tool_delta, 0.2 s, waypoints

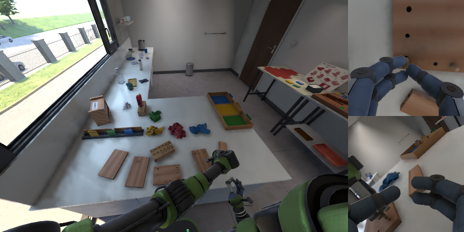R 371 779 259, 22 -3 97, 81 56 -17, 14, tips 0 -16 130, 12 15 131, -12 15 131. L 275 812 347, -3 100 -4, -16 4 99, 0, tips 0 9 145, 12 -9 147, -12 -4 146. Base. Head -6 43. Camera 1688, 0 69 73, 100 0 0

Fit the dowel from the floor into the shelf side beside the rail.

R500500500500500500499t500500500i500501500m500500500 L499501504t500497499i500505499m500500500 B500500500
